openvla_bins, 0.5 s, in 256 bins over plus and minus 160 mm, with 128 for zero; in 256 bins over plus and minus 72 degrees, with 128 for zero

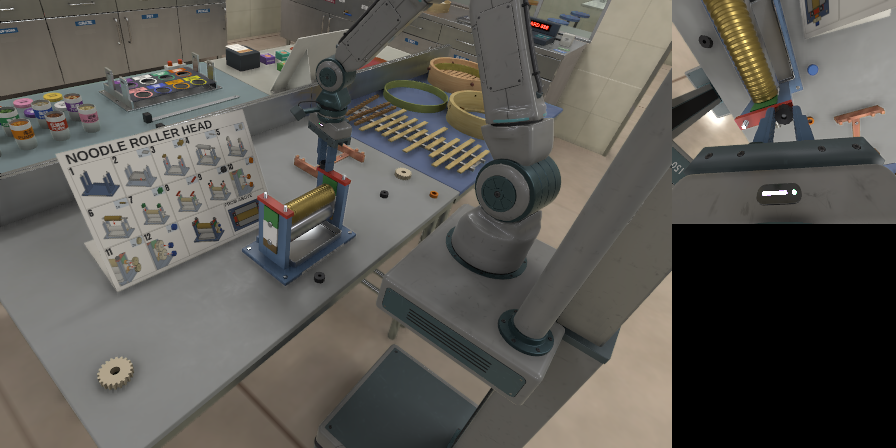R -26 -152 1015, -12 77 63, -58 -57 59, 25. Base. Camera 717, 12 -77 -63

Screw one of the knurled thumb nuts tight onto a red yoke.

128 128 128 117 200 187 83 128 128 128
